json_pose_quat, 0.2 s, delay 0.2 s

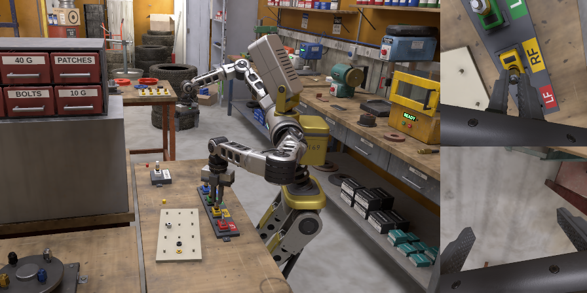R 478 -355 132, 0 0 -100, 75 66 0, 110. L 310 281 73, 0 0 -100, -94 35 0, 13. Base. Camera 307 1503 757, 0 -93 -36, -100 -1 4
{"right": {"position": [0.478, -0.355, 0.132], "rotation": [0.001, 0.411, 0.912, 0.001], "gripper": 0.110}, "left": {"position": [0.310, 0.281, 0.073], "rotation": [0.001, -0.569, 0.823, 0.002], "gripper": 0.013}, "base": [0.000, 0.000, 0.000]}

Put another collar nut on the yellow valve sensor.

{"left": {"position": [0.310, 0.281, 0.072], "rotation": [0.000, -0.162, 0.987, 0.001], "gripper": 0.000}}
